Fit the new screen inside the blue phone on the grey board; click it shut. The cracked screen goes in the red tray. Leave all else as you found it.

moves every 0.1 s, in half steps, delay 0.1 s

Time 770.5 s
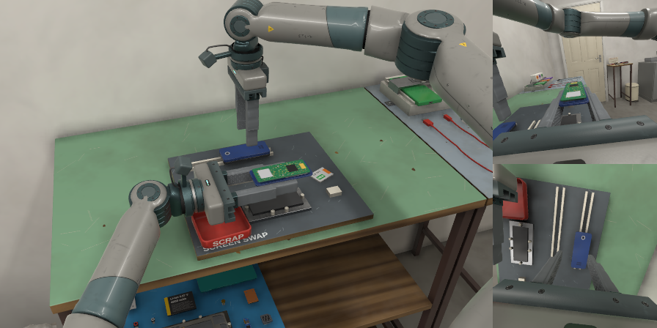C536 R501643472500600500471500596061e580579441 L521639428596500529529500404047e444650324

R537430393
R540442384e551460500
R541452380e547464499
R543460379499502499496e542468497
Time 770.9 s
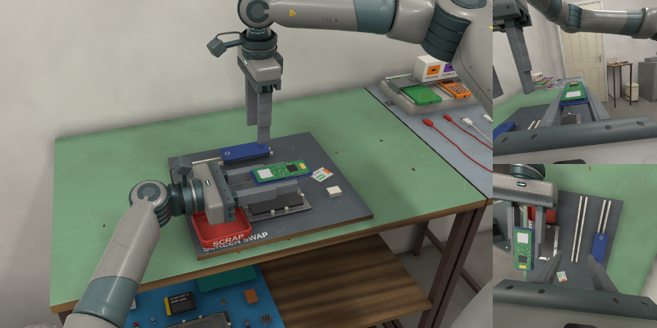C536 R507631454500600501471499596061e590571442 L521639428596500529529500404047e444650324

R543472379e534476497
R540482381e527484499
R534494398e520492500
R527504417e511496500
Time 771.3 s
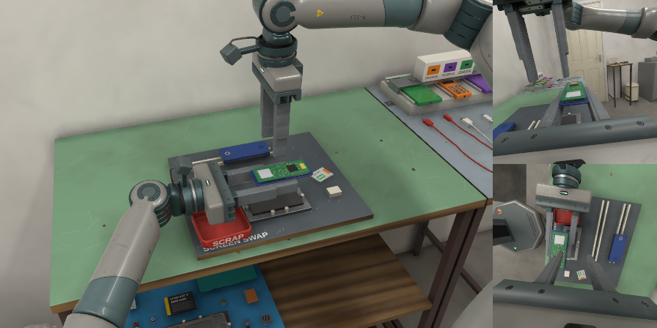C536 R514627435500600501472499596057e598565442 L521639428596500529529500404047e444650325

R517506446
hold
hold
hold
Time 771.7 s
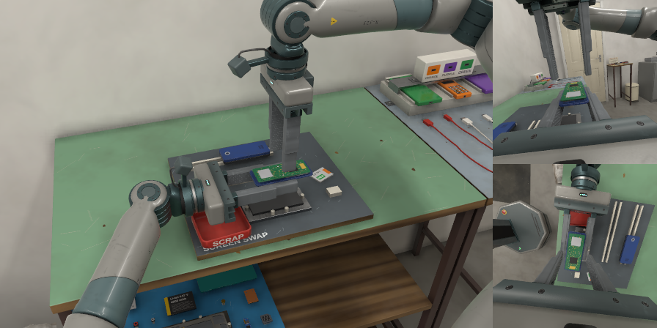C536 R516628426500600501472499596057e600564441 L521639428596500529529500404047e444650325

hold
R500516497
R500532497
R500540497
